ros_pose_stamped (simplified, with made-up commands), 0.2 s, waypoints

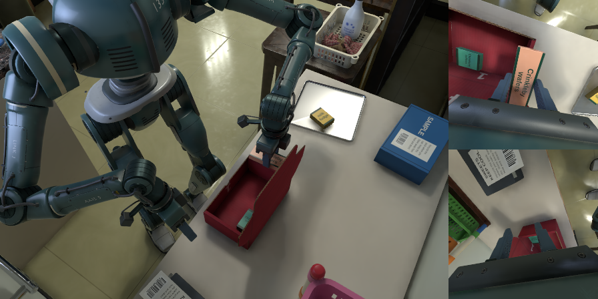R 440 -167 896, 35 15 -92, -94 5 -35, 45. L 411 162 852, 0 0 -100, -31 95 0, 45. Base. Camera 796 -312 1734, -46 36 -81, 66 75 -4
right_pose: {position: {x: 0.4397, y: -0.1665, z: 0.8959}, orientation: {x: -0.686, y: 0.701, z: -0.068, w: 0.182}}
right_gripper: {position: 0.0452}
left_pose: {position: {x: 0.4113, y: 0.1624, z: 0.8521}, orientation: {x: -0.157, y: 0.988, z: 0.001, w: 0.002}}
left_gripper: {position: 0.0448}
base: {forward: 0.0000, left: 0.0000, turn_left: 0.000}

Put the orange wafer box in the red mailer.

right_pose: {position: {x: 0.4397, y: -0.1666, z: 0.8960}, orientation: {x: -0.686, y: 0.701, z: -0.068, w: 0.183}}
left_pose: {position: {x: 0.4205, y: 0.1213, z: 0.8389}, orientation: {x: -0.124, y: 0.992, z: -0.004, w: 0.005}}
left_gripper: {position: 0.0438}
